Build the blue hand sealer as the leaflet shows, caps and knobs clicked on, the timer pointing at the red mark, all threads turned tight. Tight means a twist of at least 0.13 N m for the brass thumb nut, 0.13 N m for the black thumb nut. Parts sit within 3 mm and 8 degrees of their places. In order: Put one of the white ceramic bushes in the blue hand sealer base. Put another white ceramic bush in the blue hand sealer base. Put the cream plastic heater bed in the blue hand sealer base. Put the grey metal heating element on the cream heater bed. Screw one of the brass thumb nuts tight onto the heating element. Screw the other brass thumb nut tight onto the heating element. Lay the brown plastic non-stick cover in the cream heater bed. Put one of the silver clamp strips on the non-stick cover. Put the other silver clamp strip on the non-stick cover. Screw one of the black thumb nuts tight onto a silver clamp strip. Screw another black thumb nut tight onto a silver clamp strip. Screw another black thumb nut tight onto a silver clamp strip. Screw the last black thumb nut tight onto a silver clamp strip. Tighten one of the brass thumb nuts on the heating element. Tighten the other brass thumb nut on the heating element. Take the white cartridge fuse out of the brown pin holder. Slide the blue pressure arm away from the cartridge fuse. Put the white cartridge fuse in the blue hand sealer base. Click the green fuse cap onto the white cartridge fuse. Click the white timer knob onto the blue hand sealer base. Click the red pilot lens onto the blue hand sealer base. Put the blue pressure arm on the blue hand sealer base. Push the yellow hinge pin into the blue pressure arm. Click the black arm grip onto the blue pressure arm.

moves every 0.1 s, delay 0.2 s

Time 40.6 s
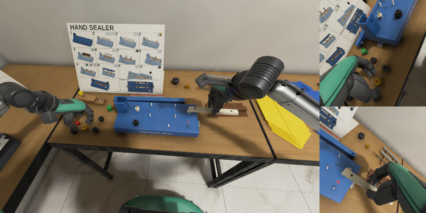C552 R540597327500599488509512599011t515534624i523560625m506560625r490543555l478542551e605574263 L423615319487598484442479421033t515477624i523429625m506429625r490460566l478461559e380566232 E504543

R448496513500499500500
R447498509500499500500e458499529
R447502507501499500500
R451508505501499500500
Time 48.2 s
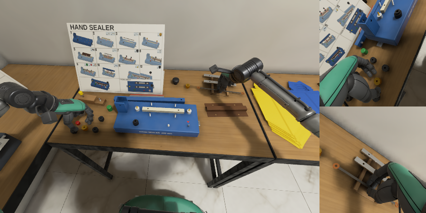C552 R575621370501600499520501598003t515538624i524556625m506556626r490541563l479539557e602573267 L423615319487598484442479421033t515477624i523429625m506429625r490460566l478461559e380566232 E504543

R500493500
R500490500t500502500r500500499
R500489500
R500490500
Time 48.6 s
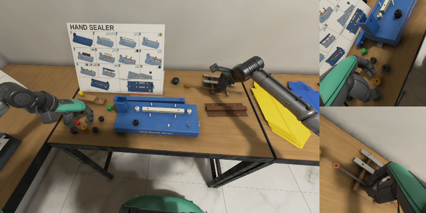C552 R575619370501600499521501598003t515537624i524556625m506556626r490541563l479539557e602572267 L423615319487598484442479421033t515477624i523429625m506429625r490460566l478461559e380566232 E504543

R500494500
hold
hold
hold
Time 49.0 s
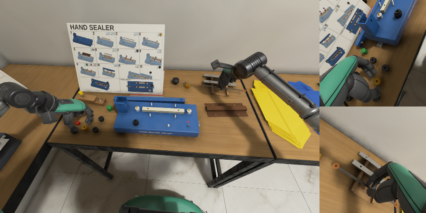C552 R575616370501600499521501598003t515537625i524555625m506556626r490541562l479539557e602571267 L423615319487598484442479421033t515477624i523429625m506429625r490460566l478461559e380566232 E504543

R493498497
R485496492499499500500
R472493486
R461490480498498500500
R452488477497497500500
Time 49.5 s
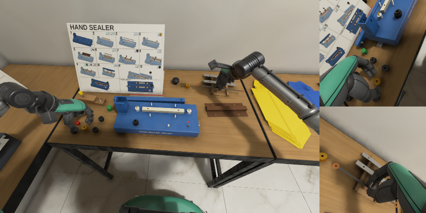C552 R567614366501600498520501598003t515537625i524555625m506556626r490541562l479539557e602572267 L423615319487598484442479421033t515477624i523429625m506429625r490460566l478461559e380566232 E504543

R450487476497497500500e491502507
R450487475497497500500e489502509
R450487475e485503510
R450487475497498500500
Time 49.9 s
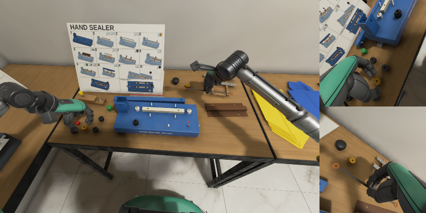C552 R549610357501600495516504599003t515537625i524555625m506556626r490541562l479539557e598574270 L423615319487598484442479421033t515477624i523429625m506429625r490460566l478461559e380566232 E504543

R450486476497497501500
R450487475497497501500
R450487476497497500500
R449487476497497500500
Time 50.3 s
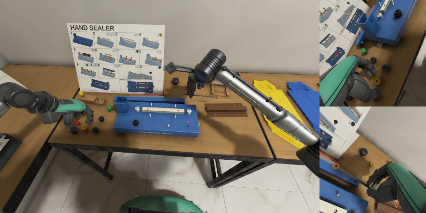C552 R528605347501600492513508599003t515537625i524555625m506556626r490541562l479539557e590576274 L423616319487598484442479421033t515477624i523429625m506429625r490460566l478461559e380566232 E504543

R451489476498497500500
R459499479498498500500e475502510
R469509485
R483514492
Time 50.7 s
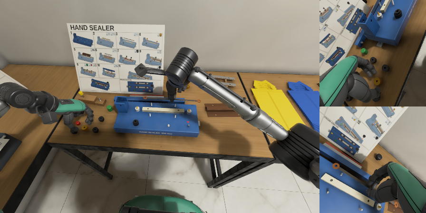C552 R509601337501599489509511599003t515537625i524555625m506556626r490541562l479539557e578577280 L423615319487598484442479421033t515477624i523429625m506429625r490460566l478461559e380566232 E504543

R494514497499499501500t501503499
R500509500
R501504500500500500500
hold
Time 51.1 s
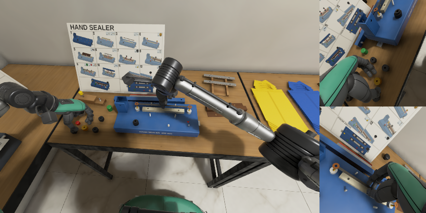C552 R504606335501599488508512599003t515537624i524555625m506556626r490541562l479539557e575579279 L423615319487598484442479421033t515477624i523429625m506429625r490460566l478461559e380566232 E504543

Rt500501500i499499500l500501500
Ri500498500m500498500r500499504l500500503
Rt499503500i500496500m500496500
hold
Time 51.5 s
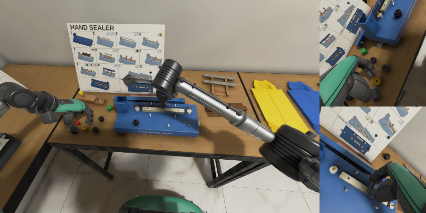C552 R504606335501599488508512599000t516540624i524554625m506554625r490541563l478540557e575579279 L423615319487598484442479421033t515477624i523429625m506429625r490460566l478461559e380566232 E504543

Rt499500500i499500500m500499500
Rt500502499i499499499m500499499r500500499l501500499
Rr500500498l501500498
R500499500i500498500r500500498 L500499500t500504500i500497500m500497500
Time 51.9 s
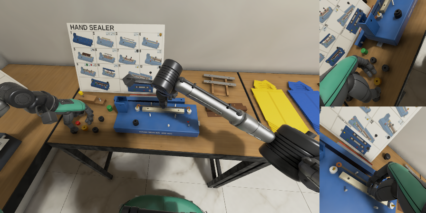C552 R504606335501599488508512599000t515541624i523552625m506551625r490540566l479539559e575579279 L423615319487598484442479421033t515477624i523429625m506429625r490460566l478461559e380566232 E504543

R500494500t500499500i500501500m500502500 L500493500t500509500i500492500m500491500
R502488500t500494501i500507501m500507501r500500501l500500501 L500485500t500514500i500487500m500486500
R512482500502500500500t500490500i501511500m500511500r500500502 L503476502501504499500t500515500i500485500m500485500
R524480501504500500500t500491500i500510500l500500502 L507471504502509499500
R538486501505500500500t500494500l500500501 L511474506502514498500
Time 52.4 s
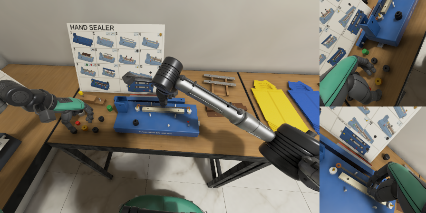C552 R505603335501599488508511599003t515538624i523556625m506556625r490540565l479539558e576578279 L423611319487598484442479421055t515488624i524418625m506418625r490460566l478461559e380565233 E504543

R547495500506500500500i500502500e542496480 L514482507502517497500m500499500
R551500500506500500500e546495474 L515487509503519496500
R551500500506500500500e545494471 L515488509503519495500
R551501499506500500500e543493468 L514488508503519495500
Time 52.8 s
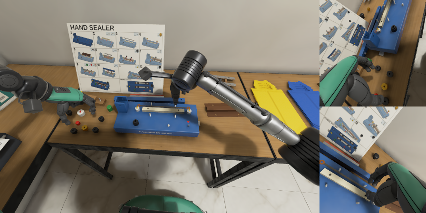C552 R521599336501600497508503600017t515530624i524563625m506563625r490540566l479539560e592576272 L428602322487599490426484434070t515496624i524411625m506411625r490460566l478461559e378561239 E504543

R549502499507500500500e540490466 L514488508503519495500
R541510500506500500500 L515487509503519495500
R530519500504500500500 L515487509502519495500
R517522500 L513489509502518496500
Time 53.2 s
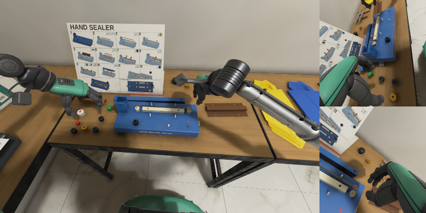C552 R543600336501600507508493599018t515530624i524563625m506563625r490540566l479539560e608573259 L435596326493600498409493460070t515496624i524411625m506411625r490460566l478461559e380562247 E504543

R506517500 L512490509502517496500
R500510500 L509492507501513497500
L507494504500508498500
L503497501500504499500
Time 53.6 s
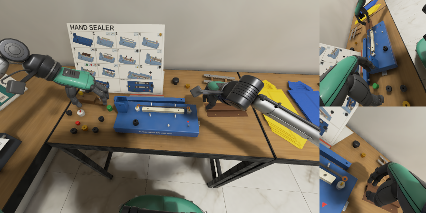C552 R548607336501600508508492599018t515530624i524563625m506563625r490540566l479539560e611573254 L440593330498600501402498481070t515496624i524411625m506411625r490460566l478461559e385566256 E504543

L501498500
hold
hold
hold
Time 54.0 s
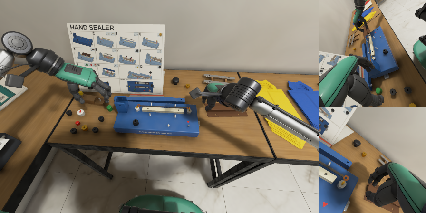C552 R548608336501600508508492599018t515530624i524563625m506563625r490540566l479539560e611573254 L442591331499600501401499486070t515496624i524411625m506411625r490460566l478461559e386566257 E504543

Lt513494501i501492499m500497501r500500501
Lt542470496i501481496m500486500r500501513l501500504
Lt555445480i502460483m499464497r496478546l498495526
Lt539427461i502460478m498448482r493427549l488462544
Lt498427454m498458481r492397513l485425527
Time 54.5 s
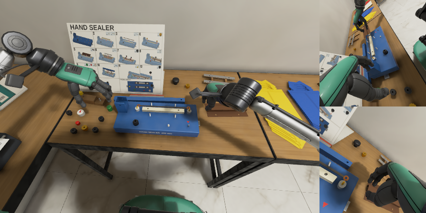C552 R548608336501600508508492599018t515530624i524563625m506563625r490540566l479539560e611573254 L442591331499600501401499486063t557469620i525388620m506393626r490460586l477463568e386566257 E504543

Lt483452467i500490492m499475482r496425489l484428501
Lt485479485i501493493m500492492r500470483l489459485
Lt493496499i501498499m500504503r501497497
Lt496507509i502509509m500547522r502521513l500505503
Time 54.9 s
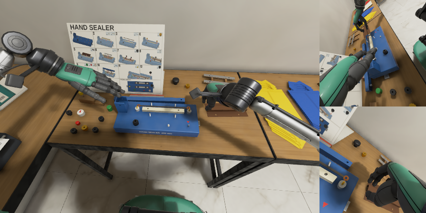C552 R548608336501600508508492599018t515530624i524563625m506563625r490540566l479539560e611573254 L441591330499600501401499486028t559398574i526361601m505349605r482362604l462384592e386566257 E504543

Lt491514516i502519515m500596504r504574511l505537515
Lt483520516i502521515m501598457r507597472l513573496
Lt479517511i501519511m501557439r506570441l515569462
Lt486510504i500513507r503526451l504539453
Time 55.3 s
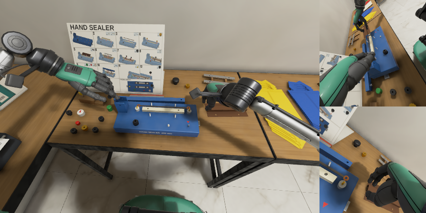C552 R548608336501600508508492599018t515530624i524563625m506563625r490540566l479539560e611573254 L441591331499600501401499486000t543414592i529379616m505457591r489454597l473442598e386566257 E504543

Lt493505501l505508471
Lt499503500m500500496r500500494l504499492
Lr500499495l502499496
L500494500t500501500i500501500r500498496
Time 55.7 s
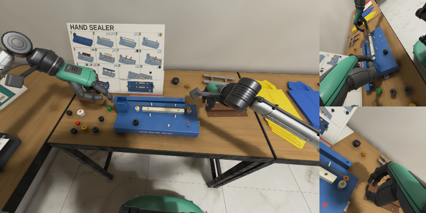C552 R548608336501600508508492599018t515530624i524563625m506563625r490540566l479539560e611573254 L441591331499600501401499486000t533421594i529389621m505460565r490464562l477464558e386566257 E504543

L502489502500502500500r500499499
L508487507500507501500r500500499l500500499
L515490513500512502500
L519494518501515502500
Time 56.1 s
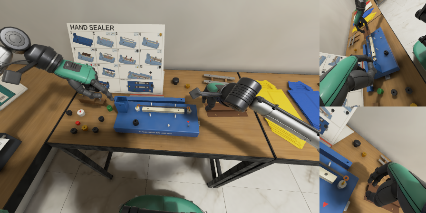C552 R548608336501600508508492599018t515530624i524563625m506563625r490540566l479539560e611573254 L444588332498600501400498493000t533422594i529390621m505460564r490463559l478463555e387567261 E504543

L521499520501517502500
L522503520501518503500
L522506520501519503500
L522510520501519503500
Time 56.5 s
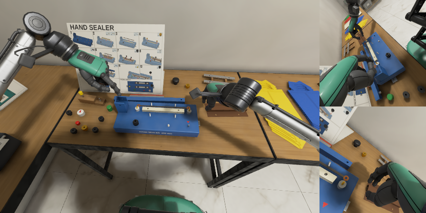C552 R548608336501600508508492599018t515530624i524563625m506563625r490540566l479539560e611573254 L451587339496600502401495514000t533422594i529390621m505460564r490463558l478463555e398568275 E504543

L522513520501518503500
L522516520501518503500
L522519519501517502500e528491522
L517526515501514502500e519492515
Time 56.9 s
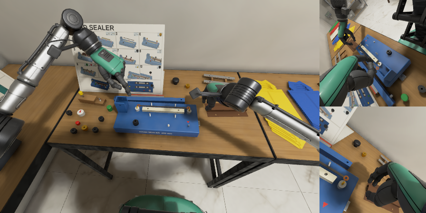C552 R548608336501600508508492599018t515530624i524563625m506563625r490540566l479539560e611573254 L460593348492600504409491540000t533422594i529390621m505460564r490463558l478463555e411567287 E504543

L511531510502509501500e513498508
L505529505501504501500
L501519501501501500500
L500510499
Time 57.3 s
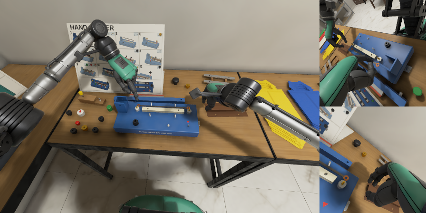C552 R548608336501600508508492599018t515530624i524563625m506563625r490540566l479539560e611573254 L465604353491599506416489553000t533422594i529390621m505460564r490463558l478463555e418566292 E504543

hold
L500500500500500500500
hold
hold
L500503500
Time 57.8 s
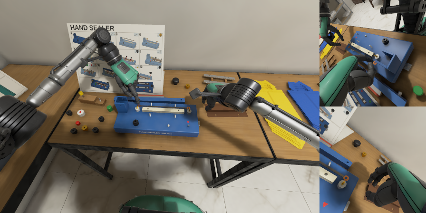C552 R548608336501600508508492599018t515530624i524563625m506563625r490540566l479539560e611573254 L465607353491599507416489553000t533422594i529390621m505460564r490463558l478463555e418567291 E504543

L500507500
L500508499
L500507499
L500505500
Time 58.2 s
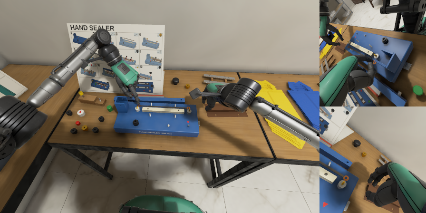C552 R548608336501600508508492599018t515530624i524563625m506563625r490540566l479539560e611573254 L465609353491599507416489553000t533422594i529390621m505460564r490463558l478463555e418567291 E504543

L500504500
L503501499
L505500498
L508500497
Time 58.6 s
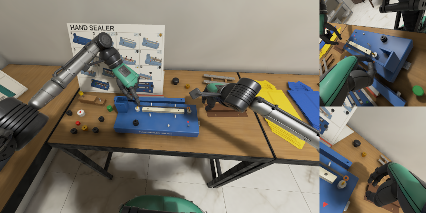C552 R548608336501600508508492599018t515530624i524563625m506563625r490540566l479539560e611573254 L465611353491599507416489553000t533422594i529390621m505460564r490463558l478463555e418568291 E504543

L509500497
L510500497
L509500497
L510500498
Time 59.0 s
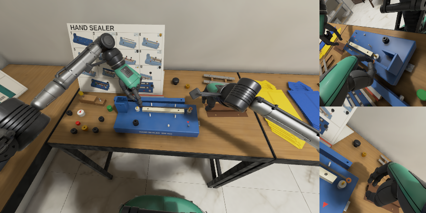C552 R548608336501600508508492599018t515530624i524563625m506563625r490540566l479539560e611573254 L469611352491599507416489553000t533422594i529390621m505460564r490463558l478463555e419569291 E504543

L510500499i500500501
L509500499
L507500499
Li500499500
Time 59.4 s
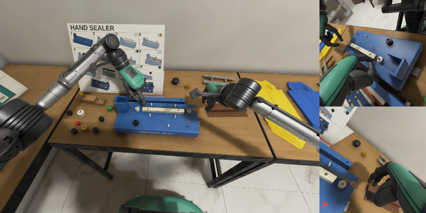C552 R548608336501600508508492599018t515530624i524563625m506563625r490540566l479539560e611573254 L473611351491599507416489553000t533422594i529390621m505460564r490463558l478463555e421569291 E504543

hold
hold
L503500499502500500500i500501500
L506499498503500500500i499501500
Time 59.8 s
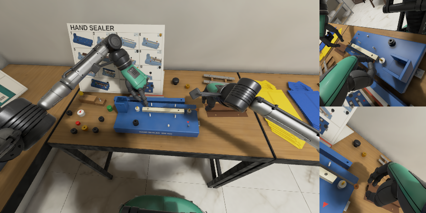C552 R548608336501600508508492599018t515530624i524563625m506563625r490540566l479539560e611573254 L474611351491599507416489553000t533422594i529389622m505460564r490463558l478463555e422569292 E504543

L508499498505500500500
L509498498506500500500i500499499
L509498498506500500500
L507499498505500500500i500500499
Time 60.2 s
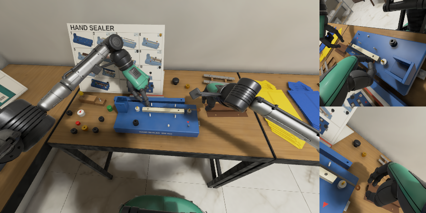C552 R548608336501600508508492599018t515530624i524563625m506563625r490540566l479539560e611573254 L477611351492599511416487552000t533422594i529390622m505460564r490463558l478463555e421570291 E504543

L504500499i499502500
hold
Li499502501
Li499502501
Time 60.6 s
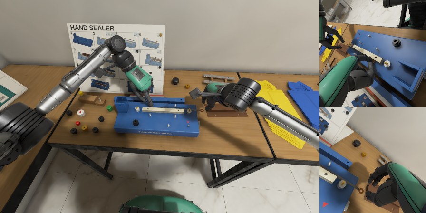C552 R548608336501600508508492599018t515530624i524563625m506563625r490540566l479539560e611573254 L479610350492598517416484552000t533422594i529390620m505460564r490463558l478463555e420571290 E504543

L501500500i499503501
L506500500
L513500500
L519501499i500502501
L523501498
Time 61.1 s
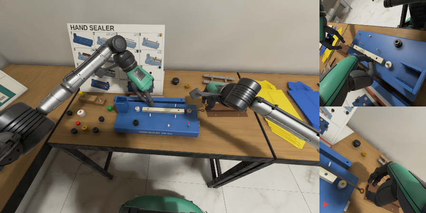C552 R548608336501600508508492599018t515530624i524563625m506563625r490540566l479539560e611573254 L482610350492598516416484552000t533422594i528392621m505460564r490463558l478463555e422571290 E504543

L525501498
L525501498i500499500
L524501499i500498500
L524501499i499497500
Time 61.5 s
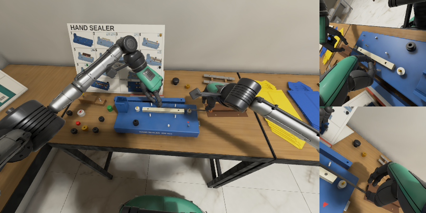C552 R548608336501600508508492599018t515530624i524563625m506563625r490540566l479539560e611573254 L491610350492598516416484552000t533422594i529394622m505460564r490463558l478463555e428571292 E504543

L521501498i499497499
L517501498i500497499
L514501499
L514501499
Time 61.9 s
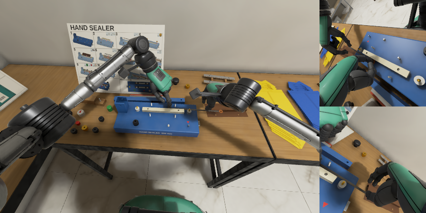C552 R548608336501600508508492599018t515530624i524563625m506563625r490540566l479539560e611573254 L500610349492598516416484552000t533422594i529389621m505460564r490463558l478463555e433571294 E504543

L514501500
L513500500
L512500501
L510500502
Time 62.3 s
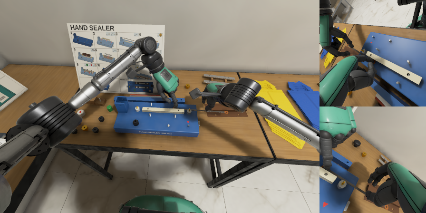C552 R548608336501600508508492599018t515530624i524563625m506563625r490540566l479539560e611573254 L506610349492598516416484552000t533422594i529389621m505460564r490463558l478463555e437571295 E504543

L506500501
L502500500
hold
hold
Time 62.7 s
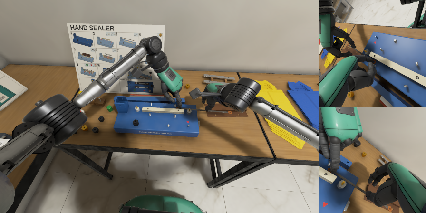C552 R548608336501600508508492599018t515530624i524563625m506563625r490540566l479539560e611573254 L508610349492598517416484552000t533422594i529389621m505460564r490463558l478463555e440570295 E504543

Li500501500
hold
R499501499t500503500i500499500 Li500502500
R498503497500501500500r500501498l500500499
R496506495500502499500t500502500r500501500l501500500
R496508495500503499500t500499500l501500500 Li500502501
R497508496r500500501l500500501
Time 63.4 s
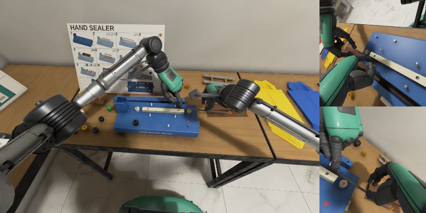C552 R547609335502600508509492599015t515533624i524562625m506563625r490541565l479539559e611574254 L508610349492598517416484552000t533422594i529390621m505460564r490463558l478463555e440570295 E504543

R499508498 Li500502501
R499508499
R500507500
R500504500
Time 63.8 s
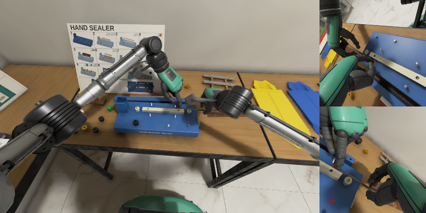C552 R546613334502600508511492599016t515531624i524562625m506563625r490541566l479539560e610576253 L508610349492598517416484551000t533422594i529391621m505460564r490463558l478463555e440570295 E504543

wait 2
R500500500
Li500501501
R499500500500501500500
R498501500499502501500
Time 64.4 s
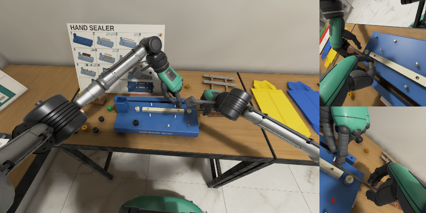C552 R546614334502600508511492599016t515531624i524562625m506563625r490541566l479539560e610576253 L508610349492598517416484551000t533422594i529391622m505460564r490463558l478463555e440570295 E504543

R498501500499502501500 L500501500i500501500
Li500499500
hold
hold
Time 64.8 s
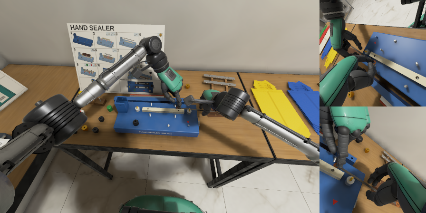C552 R546614334501600507513493599016t515531624i524562625m506563625r490541566l479539560e609577253 L508610349492598517416484552000t533422594i529391622m505460564r490463558l478463555e440570296 E504543

Li501499499
hold
hold
R501499501t500504500i500496500m500497500 Li500502500
R502499501499499499500t500505500m500496500
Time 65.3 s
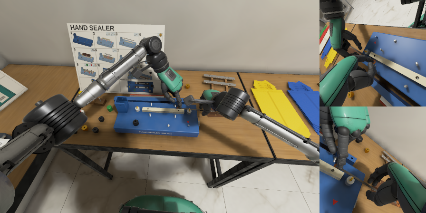C552 R546614334501600507513493599016t515531624i524562625m506563625r490541566l479539560e609577253 L508610349492598517416484552000t533422594i529388621m505460564r490463558l478463555e440570295 E504543

Ri500495500m500496500 Li500503501
R501500500500499500500t500504500i500495500m500496500
R500500500t500504500i500495500m500496500 Li500503501
Rt500504500i500495500m500496500 Li500502501
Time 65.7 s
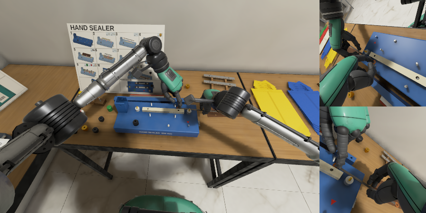C552 R546614334502600507512493599005t515537624i524556626m506557625r490541566l479539560e609576253 L508610349492598517416484552000t533422594i529390621m505460564r490463558l478463555e440570295 E504543

Rt500499500i500499500m500496501
Rt500503499i499497499m500500499
Rt500505498m500500499r500500498l500500498
hold
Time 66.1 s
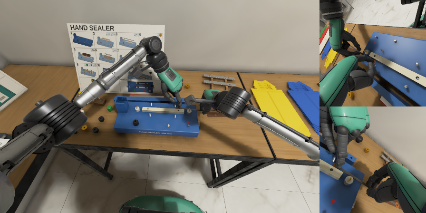C552 R546614335502600507512493599004t515536625i524555626m506555626r490541566l479539560e609576253 L508610349492598517416484552000t533422594i529390621m505460564r490463558l478463555e440570295 E504543

Rr500500497l501500498 Li499502501
Rl501501498
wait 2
Li500501500
hold
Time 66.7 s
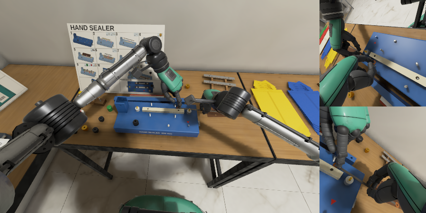C552 R546614334502600507512493599003t515537624i524555626m506556625r490541563l479540557e609576253 L508610349492598516416484552000t533422594i529390621m505460564r490463558l478463555e440570295 E504543

hold
L500499500
L500498500
R500499500 L500496501
L500496500i500499500
R500498500 L500496500
R500498500t501503499m500498499 L500497500
